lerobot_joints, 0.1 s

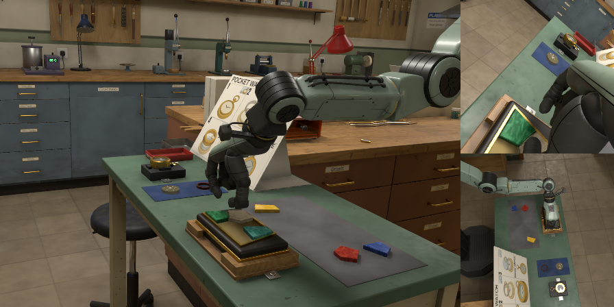R joints 4 42 49 -37 -87 85, 741 -170 72, 0 0 -100, 2 -100 0, 24, tips 22 26 129, 22 86 131, 8 52 88, -13 48 78. Torso joints 780. Base. Camera 1174 583 404, -48 -84 -26, -87 49 6
{"j1.pos": 4.4, "j2.pos": 41.8, "j3.pos": 49.0, "j4.pos": -36.6, "j5.pos": -87.3, "j6.pos": 85.1, "grip.pos": 21, "thumb_x.pos": 22.4, "thumb_y.pos": 26.4, "thumb_z.pos": 128.9, "index_x.pos": 22.2, "index_y.pos": 86.3, "index_z.pos": 130.8, "middle_x.pos": 7.9, "middle_y.pos": 52.2, "middle_z.pos": 87.7, "ring_x.pos": -13.3, "ring_y.pos": 48.0, "ring_z.pos": 78.3, "t1.pos": 779.6, "forward.pos": 0.0, "left.pos": 0.0, "turn_left.pos": 0.0}

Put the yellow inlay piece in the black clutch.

{"j1.pos": 5.6, "j2.pos": 36.1, "j3.pos": 60.6, "j4.pos": -35.9, "j5.pos": -87.7, "j6.pos": 75.5, "grip.pos": 26, "thumb_x.pos": 19.9, "thumb_y.pos": 20.8, "thumb_z.pos": 131.9, "index_x.pos": 20.6, "index_y.pos": 91.8, "index_z.pos": 133.3, "middle_x.pos": 7.9, "middle_y.pos": 52.2, "middle_z.pos": 89.0, "ring_x.pos": -13.3, "ring_y.pos": 48.0, "ring_z.pos": 78.5, "t1.pos": 779.6, "forward.pos": 0.1, "left.pos": 0.0, "turn_left.pos": 0.0}
